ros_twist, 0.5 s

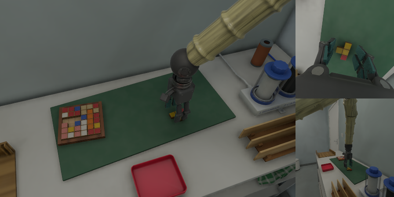R 690 -301 58, 0 0 -100, 95 -30 0, 60. Camera 387 120 735, 47 -43 -77, -66 -75 1

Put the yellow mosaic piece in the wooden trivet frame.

twist: {linear: {x: -0.004, y: -0.002, z: -0.013}, angular: {x: 0.00, y: 0.00, z: 0.00}}
gripper: {position: 0.060}
